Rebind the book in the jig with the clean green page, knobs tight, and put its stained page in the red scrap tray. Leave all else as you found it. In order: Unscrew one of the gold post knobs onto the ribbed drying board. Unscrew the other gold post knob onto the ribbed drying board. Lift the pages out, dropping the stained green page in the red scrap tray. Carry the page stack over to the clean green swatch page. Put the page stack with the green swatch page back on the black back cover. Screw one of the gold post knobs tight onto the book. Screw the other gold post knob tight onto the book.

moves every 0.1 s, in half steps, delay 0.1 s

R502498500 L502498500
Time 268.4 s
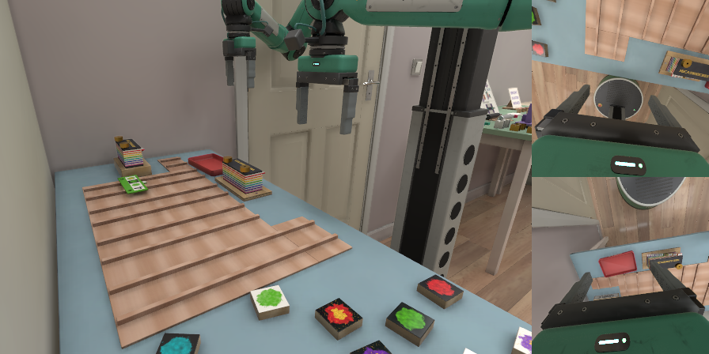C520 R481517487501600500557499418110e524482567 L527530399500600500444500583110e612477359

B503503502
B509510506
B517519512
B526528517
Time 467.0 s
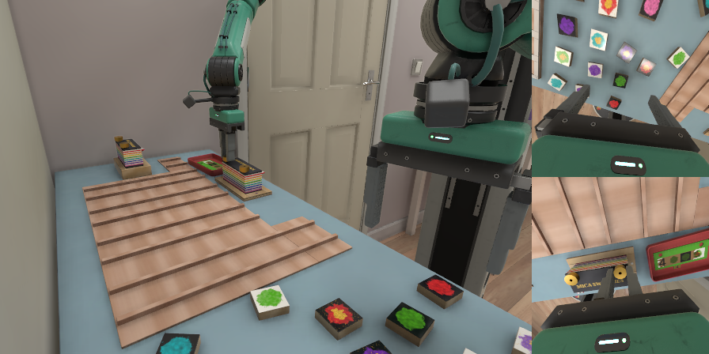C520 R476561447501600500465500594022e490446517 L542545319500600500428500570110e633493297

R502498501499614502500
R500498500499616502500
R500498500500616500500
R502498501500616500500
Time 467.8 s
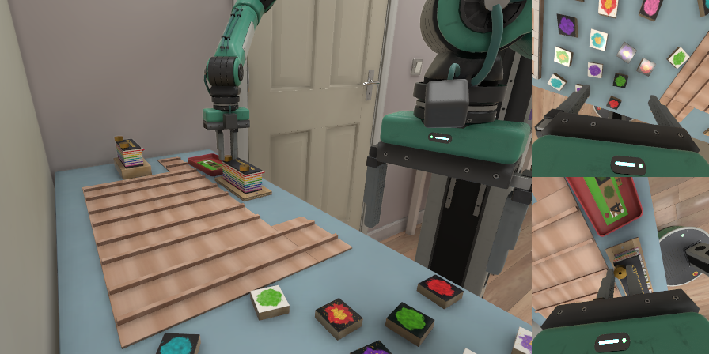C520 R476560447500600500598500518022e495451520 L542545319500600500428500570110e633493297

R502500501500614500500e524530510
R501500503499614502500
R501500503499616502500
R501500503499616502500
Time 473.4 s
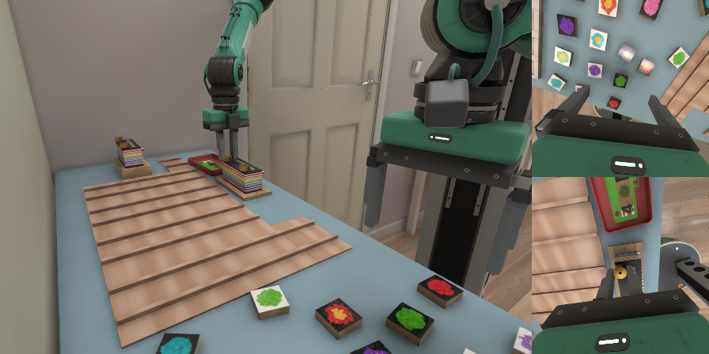C520 R476560447501600500592499540023e494450520 L542545319500600500428500570110e633492297

R500500500499616502500
R501500503499616502500
R501500503499616502500e528530511
R501500503499618502500
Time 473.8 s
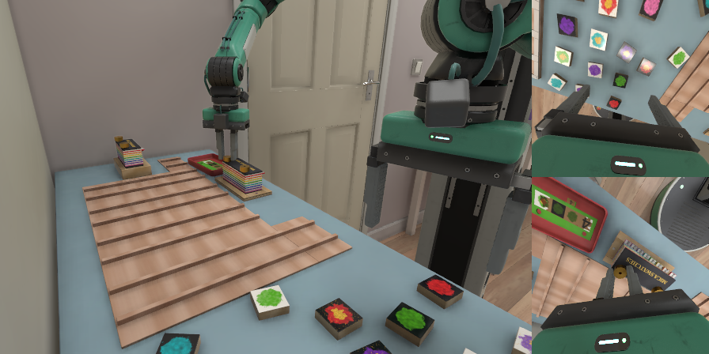C520 R476561446500600499589500455023e498455522 L542545319500600500428500570110e633493297

R501500503499616502500
R502500501500614500500
R502500501500616500500
R502500501500616500500
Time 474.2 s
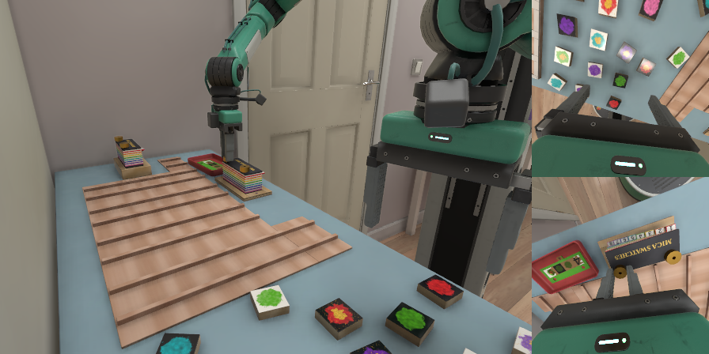C520 R475561446500600500522500403023e506463524 L542545319500600500428500570110e633493297

R504498502499616502500
R504498502499616502500
R502500501500614500500
R502500501500616500500
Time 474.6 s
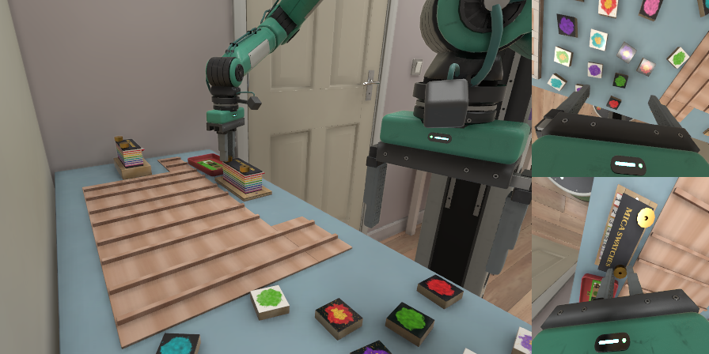C520 R475561447500600500440500420023e519476523 L542545319500600500428500570110e633493297

R502500501499608502500
R503500499499566502500
R503500499500524500500
R502500501500504500500
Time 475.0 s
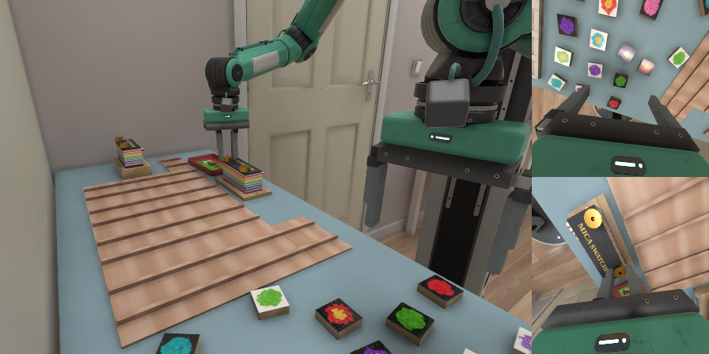C520 R475561446500600500405500470023e528485520 L542545319500600500428500570110e633493297

hold
R502498501
hold
hold
hold
R502498501500500500500
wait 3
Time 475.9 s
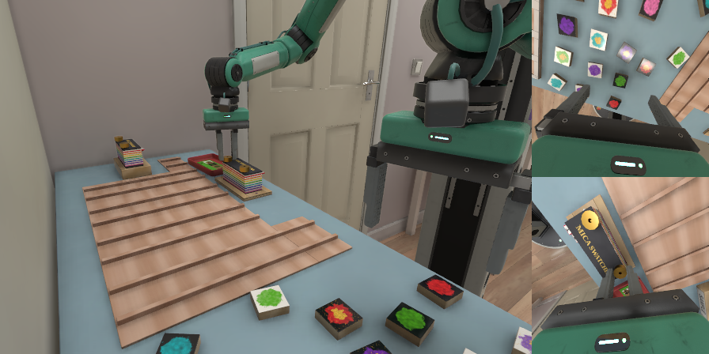C520 R475561446501600500404501471023e528485520 L542545319500600500428500570110e633493297

R502498501500492500511
R503498499501450503500
R503498499501408503500
R502498501500390500500
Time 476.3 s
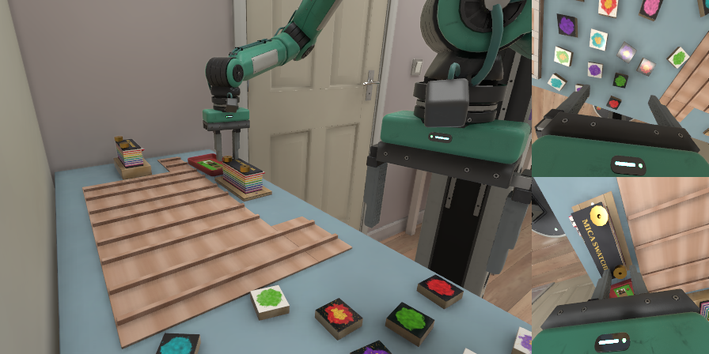C520 R475561446499600501421500439034e522479522 L542545320500600500428500570110e633493297

R502498501501386498500
R503498499501384498500
R503496499500386500500
R503496499500386500500
